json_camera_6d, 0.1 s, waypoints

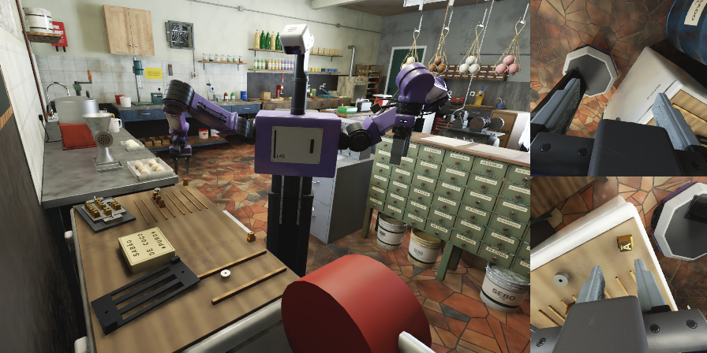R -400 -25 1349, -4 94 35, 95 -8 31, 40. L 393 -60 824, -4 94 35, -57 27 -78, 94. Base. Camera 562, 3 -93 -36
{"right": {"position": [-0.400, -0.025, 1.349], "rotation": [-0.320, -0.339, 0.884, 0.947, -0.078, 0.313], "gripper": 0.040}, "left": {"position": [0.393, -0.060, 0.824], "rotation": [0.824, 0.227, -0.519, -0.566, 0.270, -0.779], "gripper": 0.094}, "base": [0.000, 0.000, 0.000]}

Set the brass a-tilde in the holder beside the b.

{"right": {"position": [-0.391, -0.011, 1.369], "rotation": [-0.315, -0.346, 0.884, 0.948, -0.080, 0.307], "gripper": 0.040}, "left": {"position": [0.393, -0.060, 0.824], "rotation": [0.824, 0.226, -0.520, -0.566, 0.270, -0.779], "gripper": 0.094}, "base": [0.000, 0.000, 0.000]}
